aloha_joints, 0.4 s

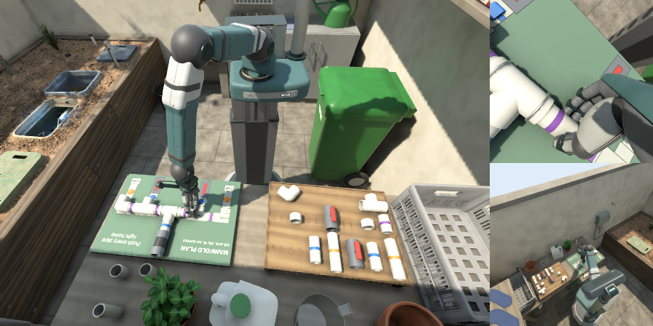R joints 33 63 98 19 154, 484 -278 923, 59 -8 -80, -79 11 -60, 27, tips 14 23 124, 24 65 125, 6 65 125. Torso joints 877. Base. Camera 877 -55 1732, -61 0 -79, 2 100 -2
[0.584, 1.101, 1.706, 0.339, 2.695, 0.28, 0.014, 0.023, 0.124, 0.024, 0.065, 0.125, 0.006, 0.065, 0.125, 0.877, 0.000, 0.000, 0.000]

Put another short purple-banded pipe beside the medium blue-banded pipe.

[0.608, 1.108, 1.685, 0.353, 2.675, 0.12, 0.018, 0.055, 0.114, 0.022, 0.050, 0.120, 0.005, 0.049, 0.118, 0.877, 0.000, 0.000, 0.000]
